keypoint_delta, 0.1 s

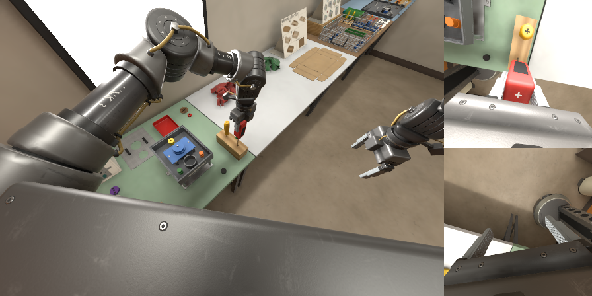R 488 468 233, 0 100 0, -21 0 -98, 110. L 86 537 442, 0 100 0, 73 0 68, 42. Base. Camera 1595, 0 86 52, 100 0 0

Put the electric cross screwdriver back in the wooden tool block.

R500500500 L500521500491500493506500507 B500500500
